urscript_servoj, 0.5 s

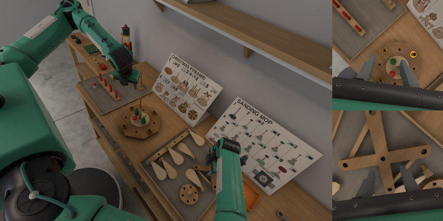R joints 85 61 -96 91 -93 79 -105, 609 -427 56, 1 0 -100, -70 -71 -1, 52. L joints 109 28 -97 119 88 -98 128, 503 100 247, 30 23 -93, 63 -78 0, 52. Torso joints 617. Base. Camera 181 -432 773, 52 42 -74, 74 -65 14
servoj([1.4812, 1.0704, -1.6781, 1.5882, -1.6216, 1.3734, -1.8348]) # right
rq_move(134) # right
servoj([1.9043, 0.4918, -1.6849, 2.0815, 1.5382, -1.7053, 2.2299]) # left
rq_move(135) # left
set_torso([0.617])
set_base([0.000, 0.000, 0.0000])

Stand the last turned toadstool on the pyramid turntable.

servoj([1.4828, 1.0715, -1.6774, 1.5886, -1.6209, 1.3753, -1.8356]) # right
servoj([1.9021, 0.8755, -1.7433, 2.2383, 1.3917, -1.6023, 1.8099]) # left
set_torso([0.616])
set_base([0.000, 0.000, -0.0001])
